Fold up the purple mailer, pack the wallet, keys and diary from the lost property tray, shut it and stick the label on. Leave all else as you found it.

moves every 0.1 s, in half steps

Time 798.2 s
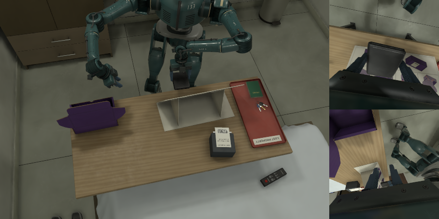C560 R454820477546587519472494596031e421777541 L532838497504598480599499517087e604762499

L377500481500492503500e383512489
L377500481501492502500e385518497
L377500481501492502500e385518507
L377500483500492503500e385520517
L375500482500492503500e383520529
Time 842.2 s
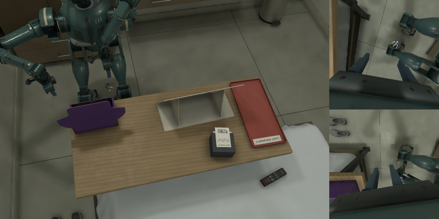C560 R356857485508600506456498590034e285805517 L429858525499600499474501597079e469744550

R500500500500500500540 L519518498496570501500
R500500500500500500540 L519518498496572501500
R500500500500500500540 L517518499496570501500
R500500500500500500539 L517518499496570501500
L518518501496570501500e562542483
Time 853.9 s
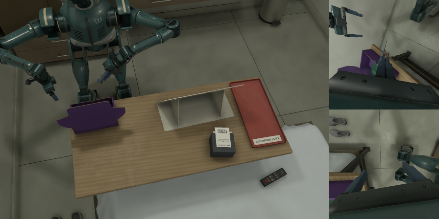C560 R356858485508600506456498590100e285805517 L425838495437573475568568528001e523796553

L472456423498486507500e467478457
L476468423496490508500
L480482425495492506500
L483496425496494505500
L482504423496496505500
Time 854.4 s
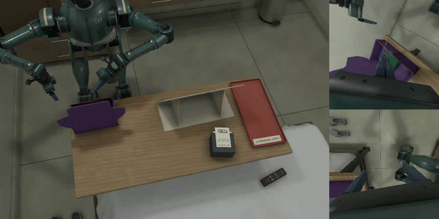C560 R356858485508600506456498590100e285805517 L420833474435569467561573531001e513794541

L483510422498498507500
L486512423498498507500e464520462
L487512424496496505500
L487510430496496505500
L492506456
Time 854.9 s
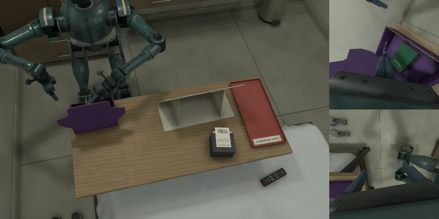C560 R356858485508600506456498590100e285805517 L416836453432565465557576531001e503800530

hold
hold
hold
L506524498499500498500
L514548495500500497500
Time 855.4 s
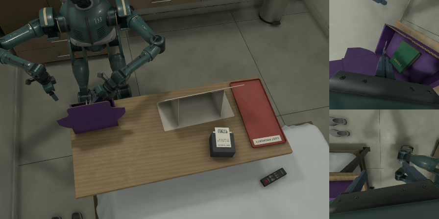C560 R356858485508600506456498590100e285805517 L417840453433565464557576531001e502802529

L517556492502500496500
L514552495502500496500
L509538498
L504524499
L502518499e499500498
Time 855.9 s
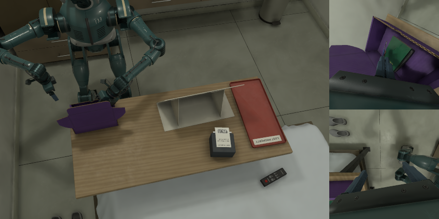C560 R356858485508600506456498590100e285805517 L419850452434567465559575531001e502808529

L500518500e500500497
hold
hold
L500498500
hold
hold
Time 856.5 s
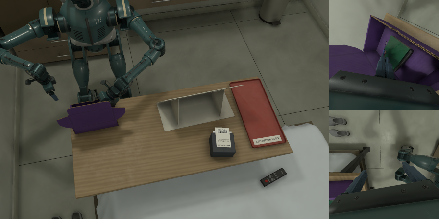C560 R356858485508600506456498590100e285805517 L419852452434567465559575531001e502808529

L501504502
L504508502500500500510
hold
hold
hold
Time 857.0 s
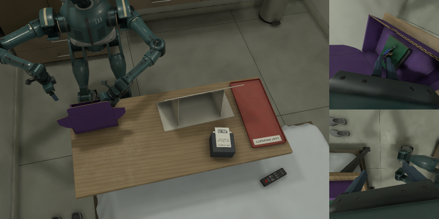C560 R356858485508600506456498590100e285805517 L420853452434567465559575531011e502809529

L502500499500500500512
hold
L500500500
hold
L500500500500500500511
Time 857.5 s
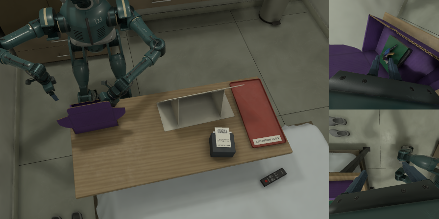C560 R356858485508600506456498590100e285805517 L420853452434567465559575531023e502809529

hold
hold
hold
L500500500500500500512
hold
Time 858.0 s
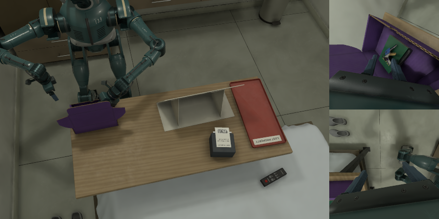C560 R356858485508600506456498590100e285805517 L420853452434567465559575531043e502809529

hold
hold
L500500500500500500512
hold
hold
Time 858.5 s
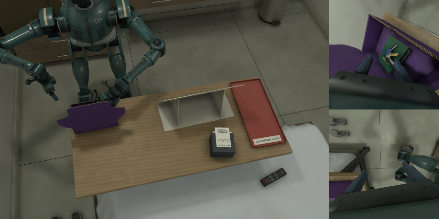C560 R356858485508600506456498590100e285805517 L420853452434567465559575531058e502809529

hold
L501498502
L506492505
L513486507
L518484507
L517484509
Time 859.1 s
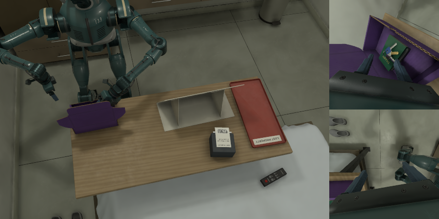C560 R356858485508600506456498590100e285805517 L423851453434567465559575531058e505808531

L515472516
L517458522
L518450527
L515452526
L508468517
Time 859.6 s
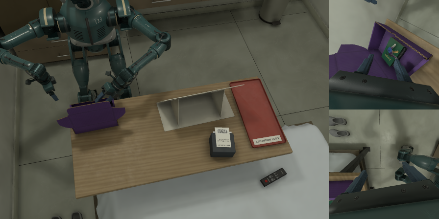C560 R356858485508600506456498590100e285805517 L427840459434567465559575531058e510802536

L502490506
hold
hold
R518498491506508485460 L494506525486522491462
R538496484514514469460 L489512548473544481500e510502510
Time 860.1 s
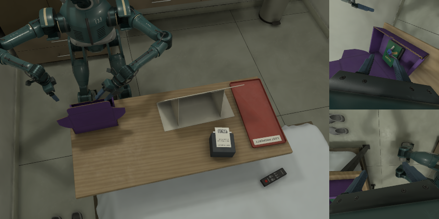C560 R358857484516598509460498591100e285806517 L426839464434567468565573519050e512803537

R543496480515516463460 L488514557469552479500
R543496480515516463500 L488514557467552480500
R543496480515516463500 L488514557467552480500
R543496480515518463460 L488514557469552479500
R541496481515518463468 L488514557469552479500
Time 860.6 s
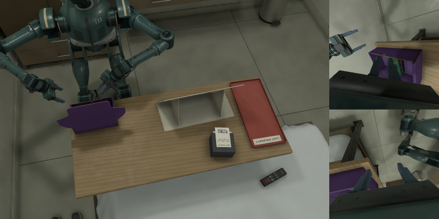C560 R370856478550585518474495596069e286810517 L423843480435573479574556462020e515805540

R539496482512516466500e497512502 L489512551471550482500e505498504
R524498489507510480500e502504499 L493508530483530488500
R508500497 L497502510495510496500
hold
hold
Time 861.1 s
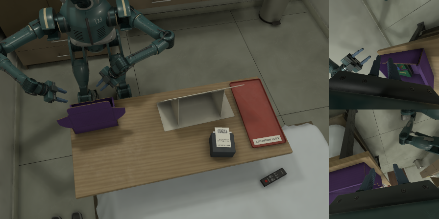C560 R375856476562577518479494598050e286812517 L422844485436575484568545443020e515804541

hold
hold
R500496500 L500498500
R500486500e498488501 L500488500e500486500
R500474500e498472501 L500472500e500470500
R500462500e498462501 L500460500e500462500
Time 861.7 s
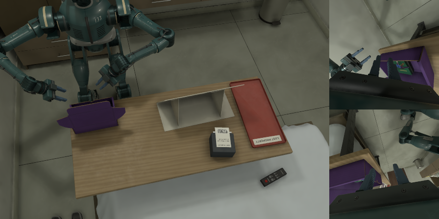C560 R375851476562577518479494598050e286809517 L422840485436575484568546443020e515801541

R500454500e498462501 L500454500e500462500
R500458500e498464501 L500458500e500462500
R500462500e500464500 L500462500e500464500
R500466500e500464500 L500466500e500466500
R500466500e500466500 L500468500e500466500
